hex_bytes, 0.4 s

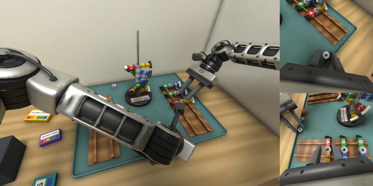R 189 356 393, -57 76 -30, -46 0 89, 34. L 129 398 219, 42 78 47, 75 0 -66, 34. Base. Head -12 42. Camera 429, 0 66 75, 100 0 0

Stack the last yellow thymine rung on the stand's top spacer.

800800800800800800B1980780080C9158326B1B11800800800800800
